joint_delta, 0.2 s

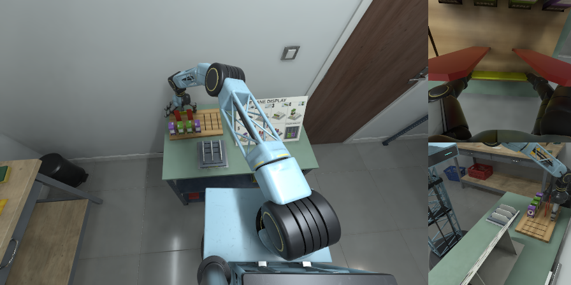R joints -18 84 26 51 -35 51 -53, 824 417 49, 1 0 -100, -13 99 0, 117, tips 0 -72 176, 30 124 157, 0 69 177, -30 124 158. Torso joints 795. Base. Camera 6 204 1069, 49 0 -87, 1 -100 0

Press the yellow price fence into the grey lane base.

R500500500500500500500482t500523502i500493506m500456497r500495504 B500500500
